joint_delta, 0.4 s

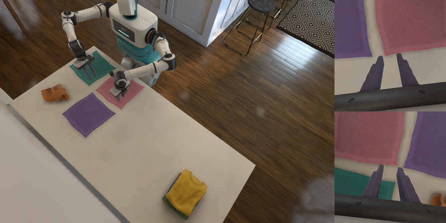R joints 98 16 -87 79 -76 84 -26, 496 14 936, -2 26 -97, 100 0 -2, 33. L joints 122 49 -122 89 -61 80 -59, 494 277 935, -2 -16 -99, -100 1 2, 33. Torso joints 281. Base. Camera 944 901 2128, -42 -23 -88, -61 79 9

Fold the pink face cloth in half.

R476418460418468500491500 L456464474485484449504500 B500500500
